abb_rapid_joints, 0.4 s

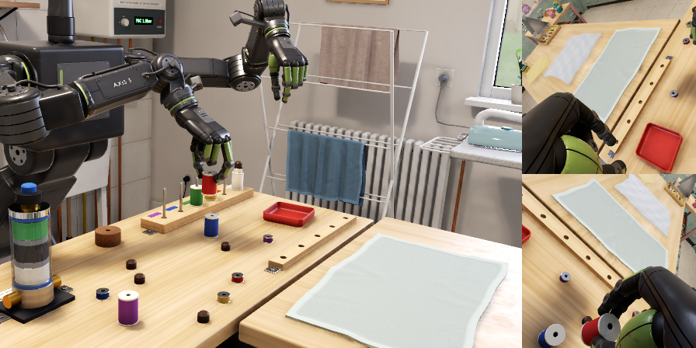R joints 86 29 -75 105 56 -88 63, 522 -53 146, 0 0 -100, 99 15 0, 23, tips 15 28 124, 23 64 125, 6 66 125, -10 43 55, -22 42 51. L joints 89 48 -51 96 81 -92 16, 521 222 282, 0 0 -100, -88 47 0, 8, tips 15 -30 125, 16 -64 126, 6 -43 74, -10 -40 66, -21 -39 59. Torso joints 392. Base. Camera 1218 -1018 476, -49 83 -26, 85 53 6
T_ROB_R: MoveAbsJ [85.5,28.7,-74.8,104.8,55.6,-87.5,63.4], vmax, fine, tool0;
T_ROB_R: g_MoveTo 22.6;
T_ROB_R: Set_thumb [15.3,27.6,124.1];
T_ROB_R: Set_index [23.2,64.4,124.8];
T_ROB_R: Set_middle [6.4,66.0,125.3];
T_ROB_R: Set_ring [-10.1,43.4,55.4];
T_ROB_R: Set_little [-22.0,42.2,50.6];
T_ROB_L: MoveAbsJ [88.9,47.8,-51.3,95.5,81.1,-92.4,16.0], vmax, fine, tool0;
T_ROB_L: g_MoveTo 8.3;
T_ROB_L: Set_thumb [15.0,-30.3,124.5];
T_ROB_L: Set_index [15.6,-64.1,126.0];
T_ROB_L: Set_middle [6.3,-43.0,73.7];
T_ROB_L: Set_ring [-10.1,-40.0,65.8];
T_ROB_L: Set_little [-21.1,-39.2,59.4];
Set_torso [392.4];
Set_base [0.0,0.0,0.0];

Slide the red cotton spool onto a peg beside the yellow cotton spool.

T_ROB_R: MoveAbsJ [87.8,18.0,-75.6,105.4,57.7,-88.6,64.5], vmax, fine, tool0;
T_ROB_R: g_MoveTo 7.7;
T_ROB_R: Set_thumb [16.3,44.4,119.3];
T_ROB_R: Set_index [22.3,57.7,122.8];
T_ROB_R: Set_middle [6.0,56.0,121.4];
T_ROB_R: Set_ring [-10.2,43.7,55.2];
T_ROB_R: Set_little [-21.3,41.3,51.3];
T_ROB_L: MoveAbsJ [89.2,47.6,-51.3,95.4,81.2,-92.6,16.0], vmax, fine, tool0;
T_ROB_L: g_MoveTo 8.5;
T_ROB_L: Set_thumb [15.0,-30.3,124.7];
T_ROB_L: Set_index [15.3,-64.2,125.6];
T_ROB_L: Set_middle [6.2,-43.1,73.9];
T_ROB_L: Set_ring [-10.2,-39.8,65.7];
T_ROB_L: Set_little [-21.1,-39.2,58.7];
Set_torso [390.6];
